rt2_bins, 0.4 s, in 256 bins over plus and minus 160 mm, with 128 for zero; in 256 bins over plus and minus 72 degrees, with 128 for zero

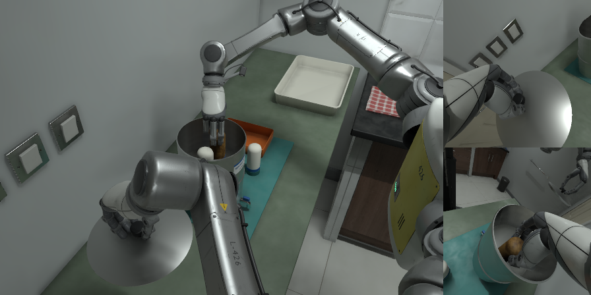R 617 -181 1105, 1 0 -100, -25 97 0, 40, tips 14 23 134, 25 80 135, 6 80 135, -11 44 68. L 637 270 1219, 0 0 -100, -96 30 0, 22, tips 15 -30 134, 25 -69 135, 7 -68 136, -11 -63 131. Base. Camera 371 621 1775, 21 -73 -65, -96 -28 1

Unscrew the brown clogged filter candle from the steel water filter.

0 128 129 129 128 128 213 192 127 124 129 129 130 129 128 130 128 128 128 124 128 129 128 128 128 128 237 128 128 128 128 128 128 128 128 128 128 128 128 128 128 128
